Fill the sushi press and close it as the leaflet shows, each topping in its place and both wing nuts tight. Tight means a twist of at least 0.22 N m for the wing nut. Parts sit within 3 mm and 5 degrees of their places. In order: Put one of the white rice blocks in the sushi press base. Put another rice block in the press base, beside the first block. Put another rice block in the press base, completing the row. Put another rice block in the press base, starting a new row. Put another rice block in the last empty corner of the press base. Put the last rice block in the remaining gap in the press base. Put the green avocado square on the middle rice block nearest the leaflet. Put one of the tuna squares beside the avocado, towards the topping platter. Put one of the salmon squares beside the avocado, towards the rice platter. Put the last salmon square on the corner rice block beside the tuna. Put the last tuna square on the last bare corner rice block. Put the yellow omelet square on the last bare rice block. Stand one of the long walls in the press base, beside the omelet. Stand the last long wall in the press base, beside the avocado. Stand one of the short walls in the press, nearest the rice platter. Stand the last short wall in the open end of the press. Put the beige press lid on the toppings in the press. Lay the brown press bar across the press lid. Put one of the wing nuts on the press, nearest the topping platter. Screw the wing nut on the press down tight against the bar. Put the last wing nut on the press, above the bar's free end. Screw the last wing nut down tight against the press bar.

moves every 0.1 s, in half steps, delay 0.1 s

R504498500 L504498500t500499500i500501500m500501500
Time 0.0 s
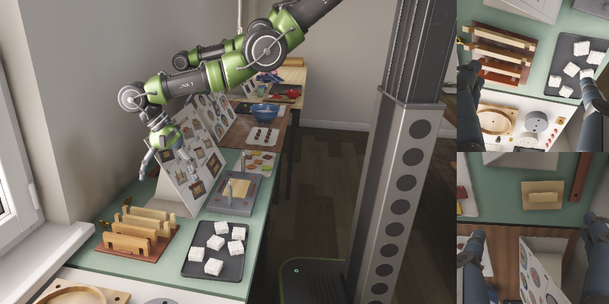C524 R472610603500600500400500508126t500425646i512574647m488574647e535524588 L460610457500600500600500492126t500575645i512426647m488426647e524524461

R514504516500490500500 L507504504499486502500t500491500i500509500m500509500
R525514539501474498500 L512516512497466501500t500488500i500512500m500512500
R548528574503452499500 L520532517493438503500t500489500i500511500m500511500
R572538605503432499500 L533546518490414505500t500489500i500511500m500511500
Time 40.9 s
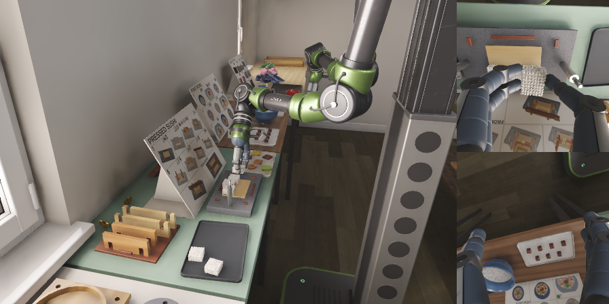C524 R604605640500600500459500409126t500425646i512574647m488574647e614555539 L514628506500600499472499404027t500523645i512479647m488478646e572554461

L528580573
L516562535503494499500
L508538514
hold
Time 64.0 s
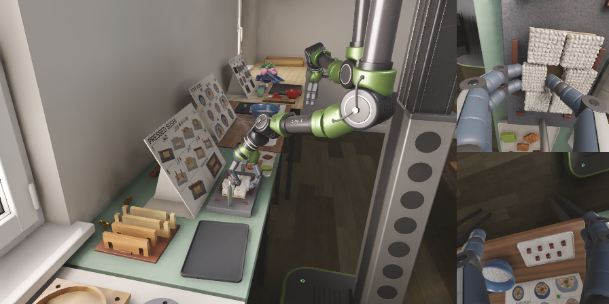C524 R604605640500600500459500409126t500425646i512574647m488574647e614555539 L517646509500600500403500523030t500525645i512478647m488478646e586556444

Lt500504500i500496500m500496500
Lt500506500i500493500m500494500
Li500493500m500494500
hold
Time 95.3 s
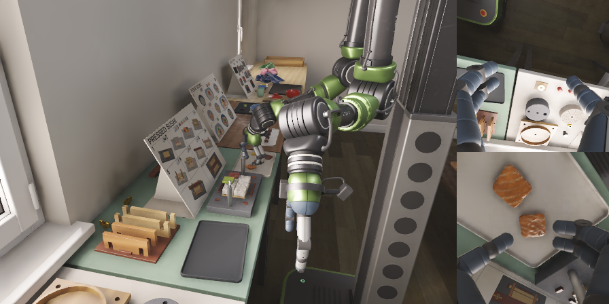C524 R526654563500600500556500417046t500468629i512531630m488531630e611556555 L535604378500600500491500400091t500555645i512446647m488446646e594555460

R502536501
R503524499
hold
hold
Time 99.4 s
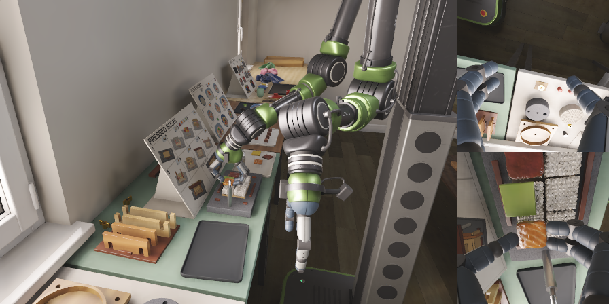C524 R503642502500600500597500477032t500474629i512524630m488524630e587552539 L535604378500600500491500400091t500555645i512446647m488446646e594555460

hold
hold
R501502503
R502504504
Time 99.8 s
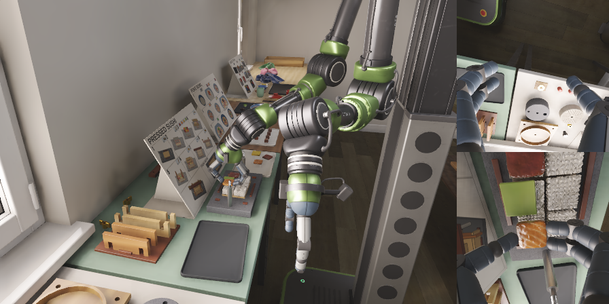C524 R502643502500600500597500477032t500474629i512524630m488524630e587551539 L535604377500600500491500400091t500555645i512446647m488446646e594555460

R502508504
R503512502
R502516501
R502516501
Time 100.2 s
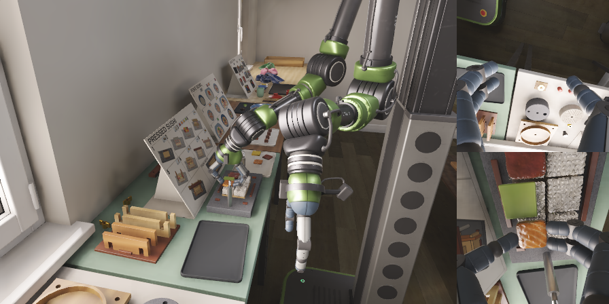C524 R502645502500600500597500477032t500474629i512524630m488524630e586551539 L535604377500600500491500400091t500555645i512446647m488446646e594555460

R502512501
hold
hold
hold
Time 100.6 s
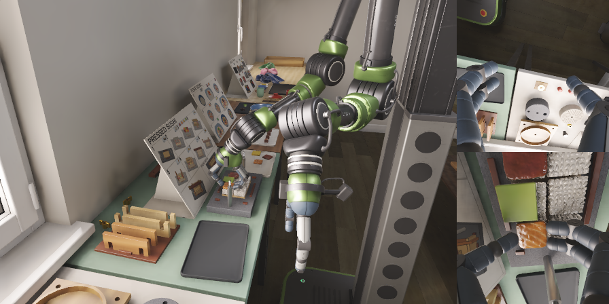C524 R502646502500600500597500477032t500474629i512524630m488524630e585551538 L535604377500600500491500400091t500555645i512446647m488446646e594555460

hold
Rt500502499i500498499m500498499
Rt500500501i500499500m500499500
Rt500498500i500502500m500502500
Rt500497500i500503500m500503500
Rt500496499i500504500m500504500
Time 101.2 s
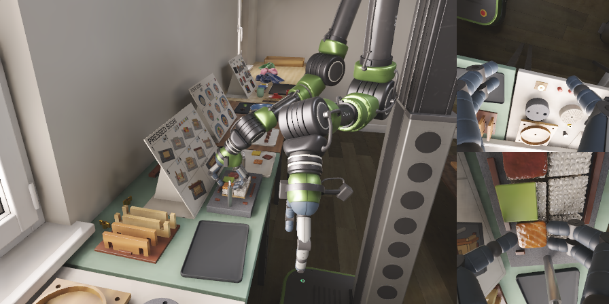C524 R502646502500600500597500477036t500472629i512525631m488525631e585551538 L535604377500600500491500400091t500555645i512446647m488446646e594555460

Rt500495500i500506500m500506500
Rt500497500
hold
hold
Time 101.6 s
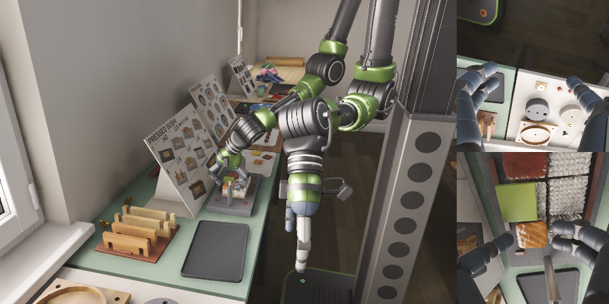C524 R502646502500600500597500477046t500468629i512531631m488531631e585551538 L535604377500600500491500400091t500555645i512446647m488446646e594555460

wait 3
R502492501
R502482501
R502462501500504500500
R503438502500510500500
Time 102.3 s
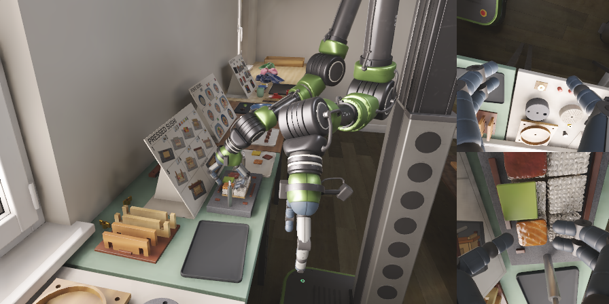C524 R502644502500600500597500476046t500468629i512531631m488531631e586551539 L535604377500600500491500400091t500555645i512446647m488446646e594555460

R507408511500526500500
R516378531500544500500
R532386566500562500500
R553426609500578500500
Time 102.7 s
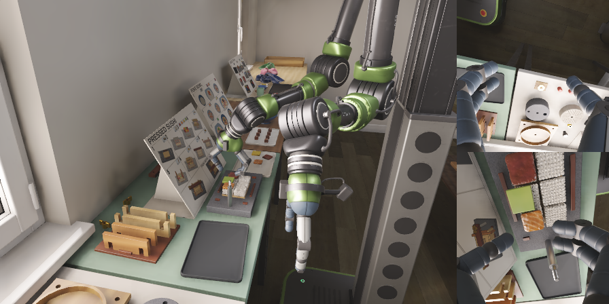C524 R504628506500600499591500458046t500468629i512531631m488531631e592553543 L535604377500600500491500400091t500555645i512446647m488446646e594555460

R568474645501588498500
R575510665501592498500
R578530672501592498500
R580538676503592499500
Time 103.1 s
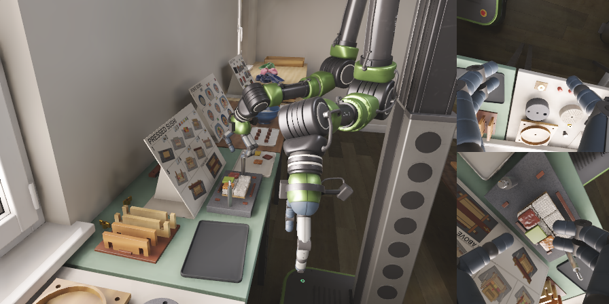C524 R514626530500600499561499420046t500468629i512531631m488531631e603556551 L535604378500600500491500400091t500555645i512446647m488446646e594555459

R582542677503592499500
R582544677503592499500
R579550670503590499500
R575564661503588499500
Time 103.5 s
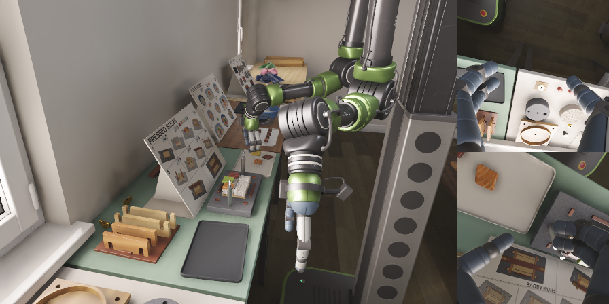C524 R526633557500600499515499401046t500468629i512531631m488531631e612556555 L535604378500600500491500400091t500555645i512446647m488446646e594555459

R564576633503578499500
R545584591503562499500
R526574553503542499500
R513552524
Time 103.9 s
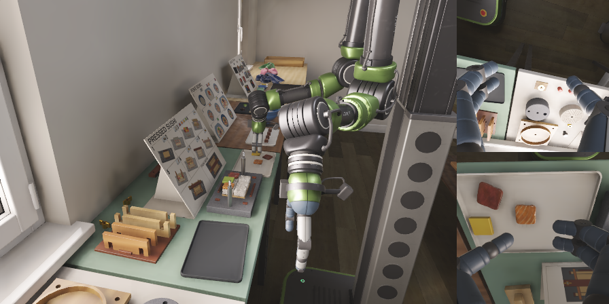C524 R534645574500600499479499402046t500468629i512531631m488531631e610556555 L535604378500600500491500400091t500555645i512446647m488446646e594555459

R507528511
hold
hold
hold
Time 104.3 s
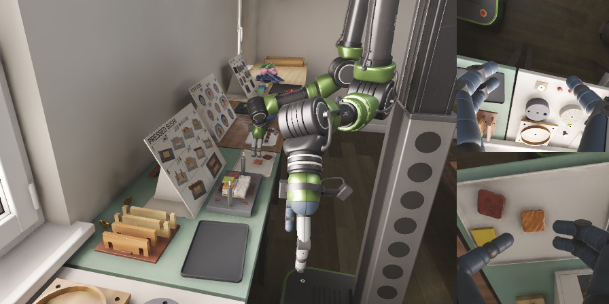C524 R534648575500600500474500403046t500468629i512531631m488531631e608556555 L535604378500600500491500400091t500555645i512446647m488446646e594555460

hold
R503512499
R503526499500502500500
R503538499
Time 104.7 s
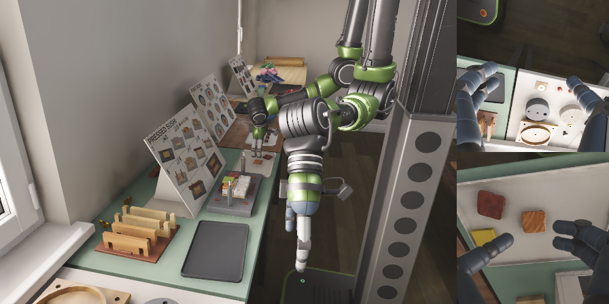C524 R535650575500600500474500403046t500468629i512531631m488531631e607556555 L535604378500600500491500400091t500555645i512446647m488446646e594555460

R501544498
R501542498
R503536499
hold
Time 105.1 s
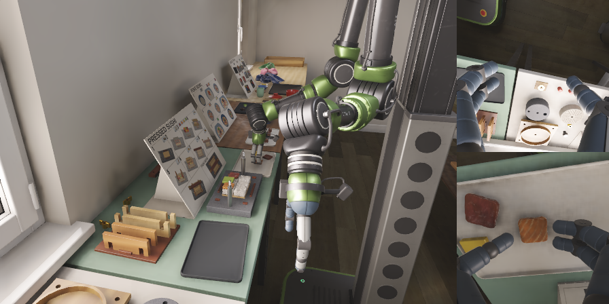C524 R535657575500600500473500404046t500468629i512531631m488531631e603556555 L535604378500600500491500400091t500555645i512446647m488446646e594555460

hold
R502504501
hold
hold
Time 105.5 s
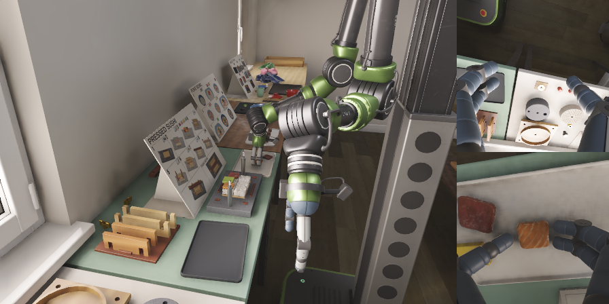C524 R535658575500600500473500404046t500468629i512531631m488531631e602556555 L535604378500600500491500400091t500555645i512446647m488446646e594555460

Rt500499501
Rt500503501i500496500m500496500
Rt500504501i500495500m500495500
Rt500505500i500495500m500495500
Rt500505500i500495500m500495500
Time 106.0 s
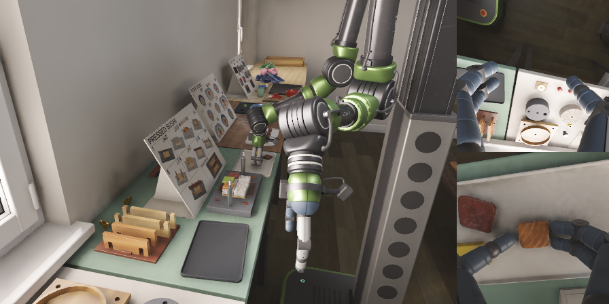C524 R535658575500600500473500404039t500471629i512527631m488527631e602556555 L535604378500600500491500400091t500555645i512446647m488446646e594555460

Rt500505500i500495500m500495500
Rt500500501i500495500m500495500
Rt500501499i500499499m500499499
Rt500504498i500498499m500498499
R503500499t500506497i500497498m500497498
R503488499
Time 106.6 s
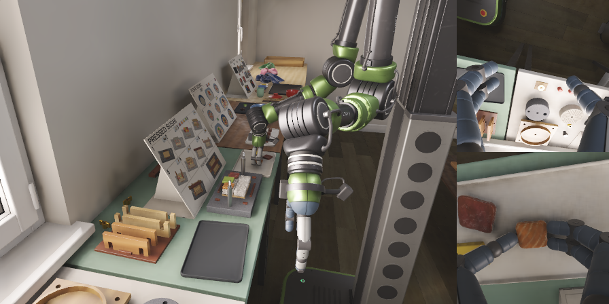C524 R535658575500600500473500404034t500474629i512525631m488525631e602556555 L535604378500600500491500400091t500555645i512446647m488446646e594555460

R503474499t500506498i500496498m500496498
R501452498i500496499m500496499
R499432495
R495404478
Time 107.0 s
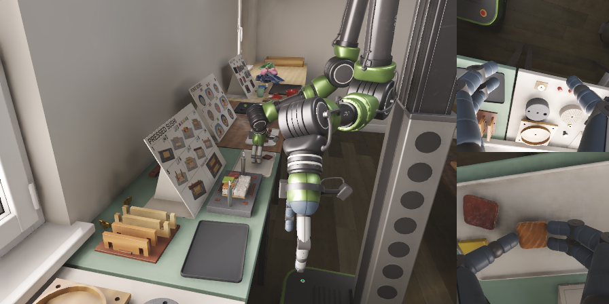C524 R535654575500600500473500404032t500475628i512524630m488524630e606556555 L535604378500600500491500400091t500555645i512446647m488446646e594555460

R488384455
R476386417500498500500
R465400385
R459418360500498500500
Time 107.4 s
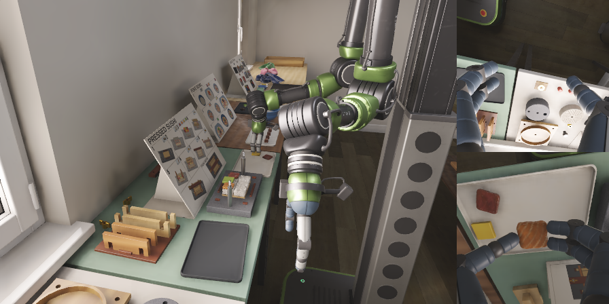C524 R532637567500600500474500403032t500475628i512524630m488524630e610556554 L535604378500600500491500400091t500555645i512446647m488446646e594555460

R453430347
R452438341498498499500
R451444339
R454470341498498499500
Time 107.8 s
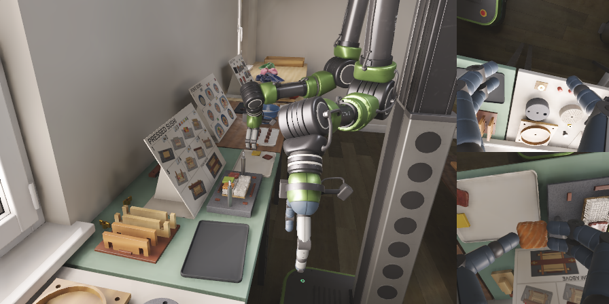C524 R524626544500600501475501403032t500475628i512524630m488524630e600555551 L535604378500600500491500400091t500555645i512446647m488446646e594555460

R457504352
R467554389498498499500
R482594430
R494602468
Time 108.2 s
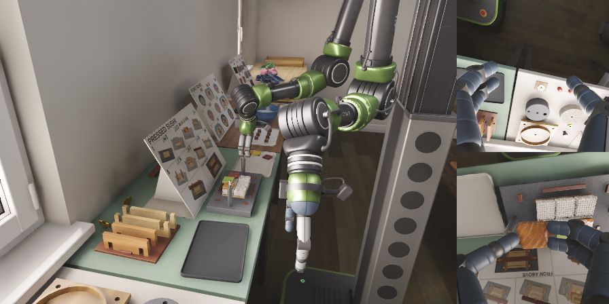C524 R518628522500600501476501403032t500475628i512524630m488524630e587552542 L535604377500600500491500400091t500555645i512446647m488446646e594555460

R500586488
R502556497
R503532499
R503516499
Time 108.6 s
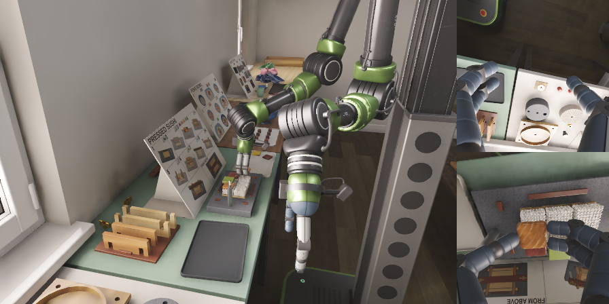C524 R517641519500600500476501403032t500475628i512524630m488524630e582550539 L535604378500600500491500400091t500555645i512446647m488446646e594555460

hold
hold
hold
hold
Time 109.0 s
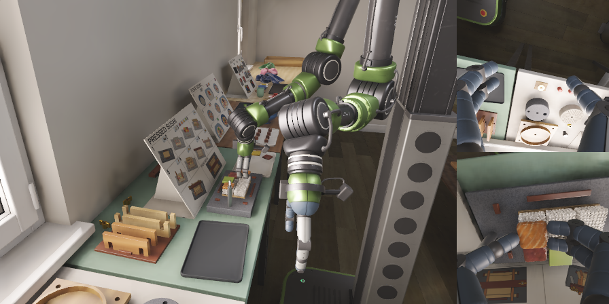C524 R517643519500600500476500403032t500475628i512524630m488524630e582550539 L535604377500600500491500400091t500555645i512446647m488446646e594555460

R501500503499498502500
R501502503
R501508503
R502512501
R502516501
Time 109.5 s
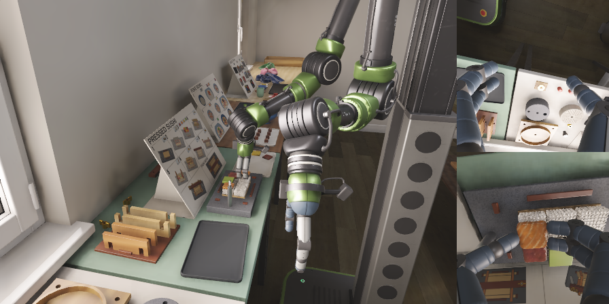C524 R517644519500600500477500403032t500475628i512524630m488524630e581550539 L535604377500600500491500400091t500555645i512446647m488446646e594555460

R502516501
hold
R503506502
Rt500504499i500496498m500496498
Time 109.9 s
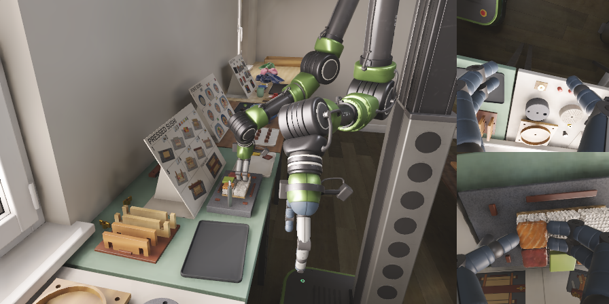C524 R517646519500600500477500403032t500475628i512524630m488524630e580549538 L535604377500600500491500400091t500555645i512446647m488446646e594555460

hold
hold
hold
Rt500504499i500497499m500497499
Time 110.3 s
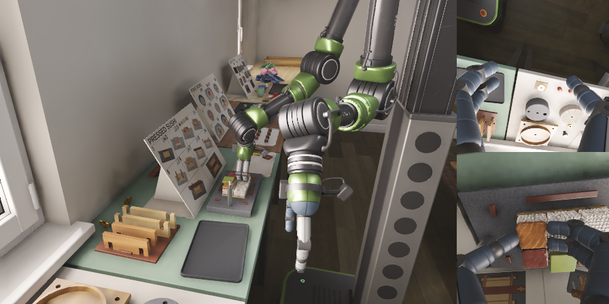C524 R517646519500600500477500403032t500474629i512524630m488524630e580549538 L535604377500600500491500400091t500555645i512446647m488446646e594555460

Rt500501500i500499500m500499500
Rt500499500i500501500m500501500
Rt500498500i500502500m500502500
Rt500497500i500504500m500504500
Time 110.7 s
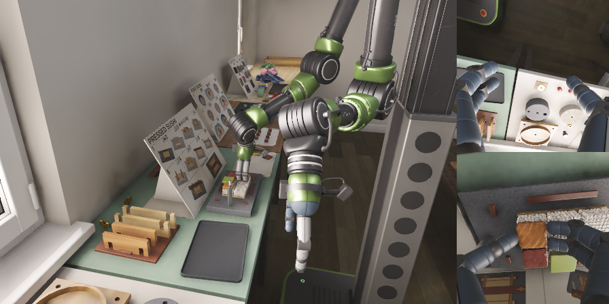C524 R517646519500600500477500403035t500473629i512525630m488525630e580549538 L535604377500600500491500400091t500555645i512446647m488446646e594555460

Rt500496500i500505500m500504500
Rt500495500i500505500m500505500
Rt500497500
hold
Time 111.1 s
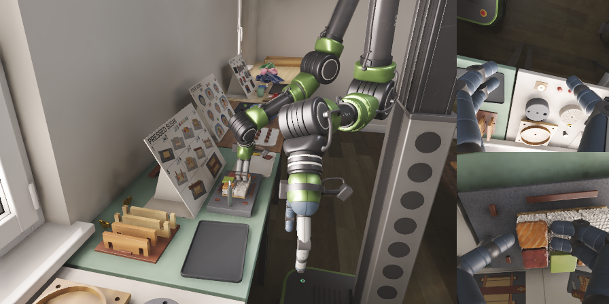C524 R517646519500600500477500403045t500468629i512530630m488530630e580549538 L535604377500600500491500400091t500555645i512446647m488446646e594555460

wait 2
Ri500501500
R502496501
R502488501
R502474501
R503452502500502500500
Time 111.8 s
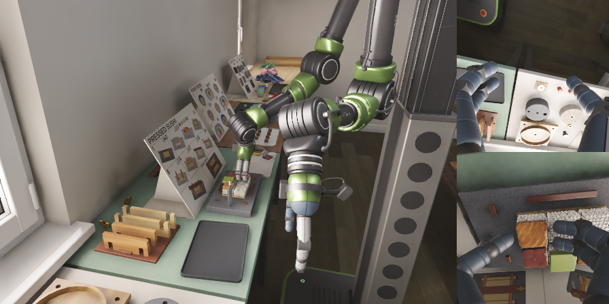C524 R517645519500600500477500403046t500468629i512531630m488531630e581550538 L535604377500600500491500400091t500555645i512446647m488446646e594555460

R504432505500504500500
R510404518498510503500
R521390539497514505500
R536416578499520502500
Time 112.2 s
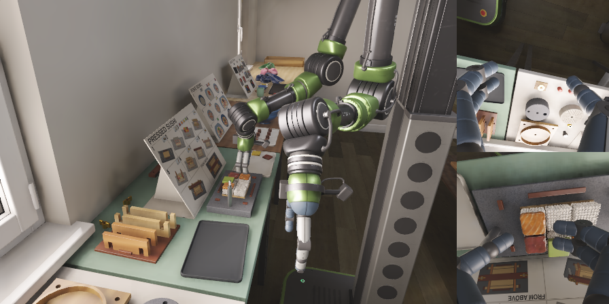C524 R517634520499600499474499403046t500468629i512532630m488531630e588552543 L535604377500600500491500400091t500555645i512446647m488446646e594555460

R551460616501524498500
R563504642502526497500
R566532653502528497500
R569546655501526498500
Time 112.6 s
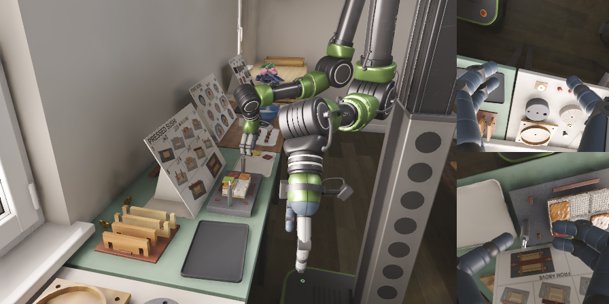C524 R525628538499600499462499408046t500468629i512532630m488531630e600555551 L535604378500600500491500400091t500555645i512446647m488446646e594555459

R569552655501526498500
R572554654501526498500
R570554653502526501500
R568554649502524501500
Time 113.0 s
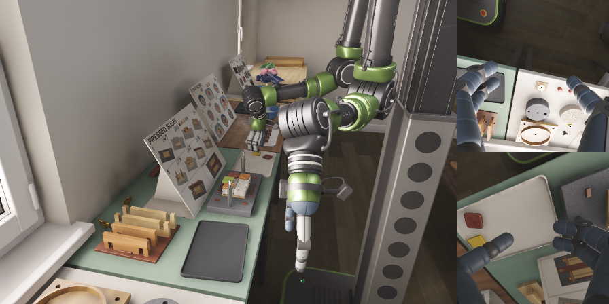C524 R535636563500600499449499414046t500468629i512532630m488531630e610556554 L535604378500600500491500400091t500555645i512446647m488446646e594555459

R563554639502522501500
R553554612503518499500
R539548582503514499500
R522536549
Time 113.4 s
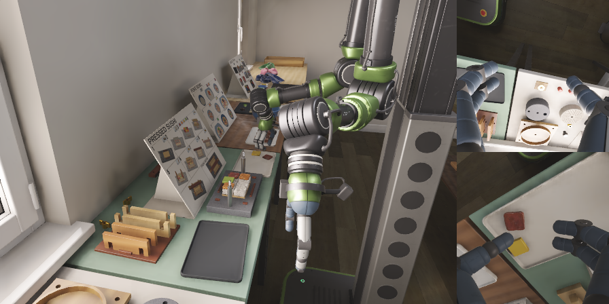C524 R544645583500600498439499421046t500468629i512532630m488531630e612556554 L535604378500600500491500400091t500555645i512446647m488446646e594555459

R511524523
hold
R503506502502502501500
hold
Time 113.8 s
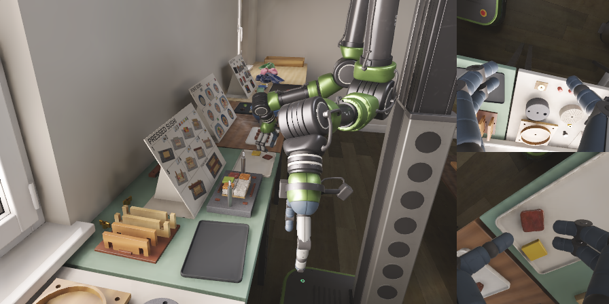C524 R546648588500600499437499422046t500468629i512532630m488531630e611556555 L535604378500600500491500400091t500555645i512446647m488446646e594555459

R502500501
hold
hold
R503512499500498500500
R501524498500496500500
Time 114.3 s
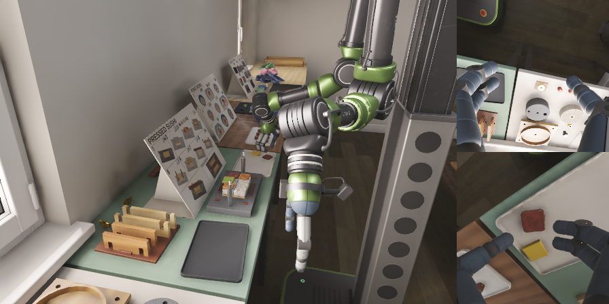C524 R546649588500600500437499423046t500468629i512532630m488531630e610556555 L535604378500600500491500400091t500555645i512446647m488446646e594555460

R502536497500494500500
R501542498
R503540499
R503536499
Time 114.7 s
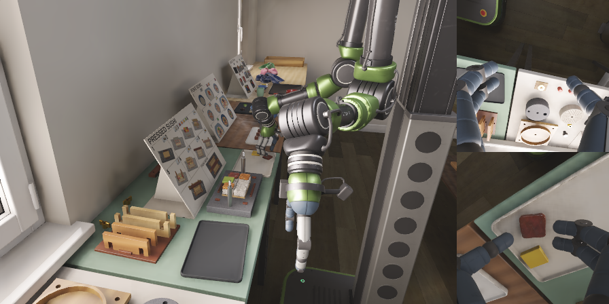C524 R546654588500600500439500421046t500468629i512532630m488531630e607556555 L535604378500600500491500400091t500555645i512446647m488446646e594555460

hold
hold
hold
hold
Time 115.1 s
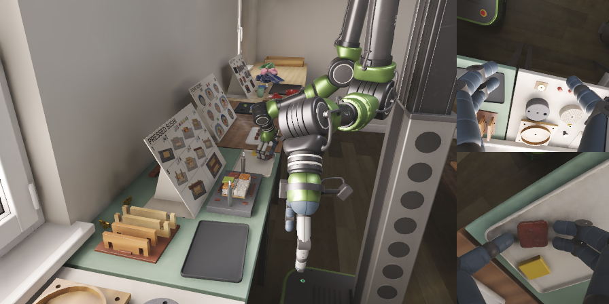C524 R546658588500600500439500421046t500468629i512532630m488531630e606556556 L535604378500600500491500400091t500555645i512446647m488446646e594555460

R502500501
hold
Rt500504500i500496500m500496500
Rt500505500i500495500m500495500
Rt500505500
Rt500505500i500495500m500495500
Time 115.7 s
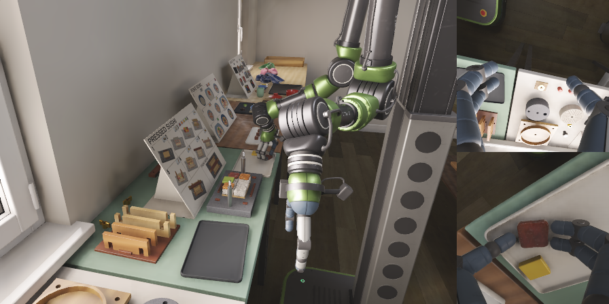C524 R546658588500600500439500421038t500472629i512528630m488527630e606556556 L535604378500600500491500400091t500555645i512446647m488446646e594555460

Rt500505500i500495500m500495500
Rt500500501m500500501
Rt500502499i500499500m500499500
Rt500504498i500499499m500498499
R503500499t500506497i500497499m500496498
